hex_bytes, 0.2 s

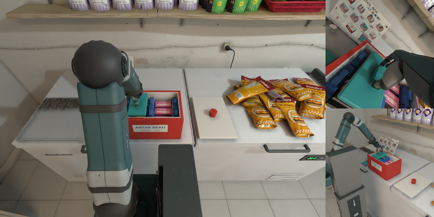R -145 639 628, -2 100 0, 1 0 100, 28, tips 15 18 124, 16 77 125, 6 45 63. Base. Head -90 48. Camera 865, 0 74 67, 100 0 0

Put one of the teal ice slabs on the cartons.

8098018BB800800800DE6800800800800800800800800800800800800800800
